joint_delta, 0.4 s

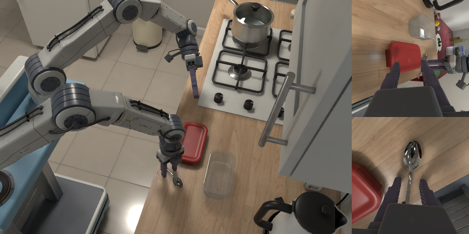R joints -31 52 80 0 49 70, 724 86 16, 0 0 -100, -63 -78 0, 32. L joints 44 54 80 56 82 -59, 744 358 121, 38 -78 -50, 1 -53 85, 36. Torso joints 761. Camera 855 -478 1056, -13 60 -79, 96 26 4

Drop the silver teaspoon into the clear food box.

R500500500500500500501 L503495496498509507500
